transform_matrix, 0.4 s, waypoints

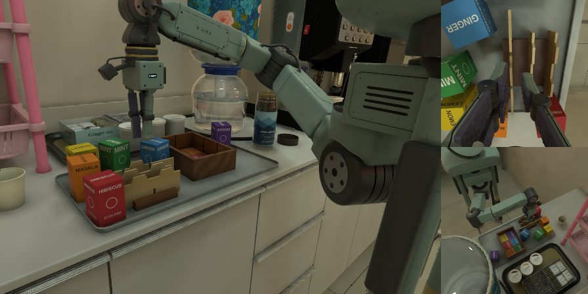R 592 239 141, 0 0 -100, -99 -10 0, 16. Base. Camera 8 464 320, 76 -56 -33, -58 -81 5
matrix: 0.105 -0.994 -0.002 0.592 -0.994 -0.105 0.000 0.239 0.000 0.002 -1.000 0.141; gripper: 0.016
base: 0.000 0.000 0.000

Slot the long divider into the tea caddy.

matrix: 0.127 -0.992 -0.001 0.594 -0.992 -0.127 0.000 0.259 0.000 0.001 -1.000 0.062
